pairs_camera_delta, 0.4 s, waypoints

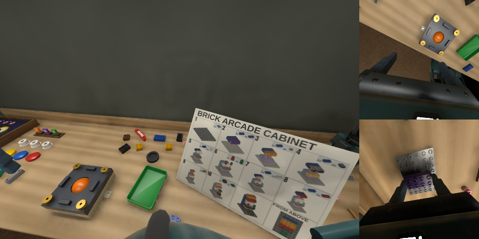R 660 184 522, -1 80 59, -15 59 -80, 62. L -435 112 265, 1 80 60, 99 -9 10, 110. Base. Camera 1350, 0 -80 -59

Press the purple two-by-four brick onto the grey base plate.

R: position x=-1 y=+13 z=+9 grip=-10 | L: position x=+0 y=+0 z=+0 | base forward=+0 left=+0 turn_left=+0.0
